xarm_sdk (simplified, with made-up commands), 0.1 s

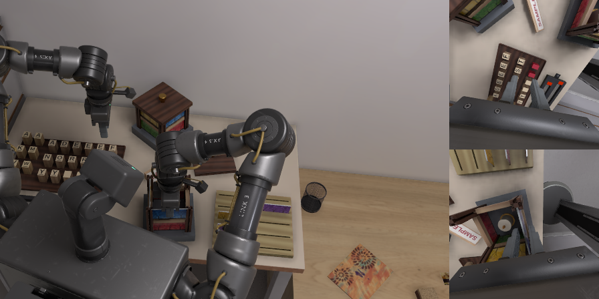R 355 -29 131, 0 0 -100, -90 -43 0, 20. L 490 250 200, 0 0 -100, -90 -43 0, 28. Base. Camera -323 -337 1266, 63 16 -76, 35 -93 10
right.set_servo_cartesian([354.8, -28.8, 130.5, 180.0, 0.3, -64.2])
right.set_gripper_position(153)
left.set_servo_cartesian([490.3, 249.7, 200.4, 179.9, 0.2, -64.2])
left.set_gripper_position(215)
base.move(0.0, 0.0, 0.0)

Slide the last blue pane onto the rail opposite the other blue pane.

right.set_servo_cartesian([357.7, -44.3, 156.5, 180.0, 0.3, -64.7])
left.set_servo_cartesian([490.1, 249.4, 200.6, 179.8, 0.2, -64.2])
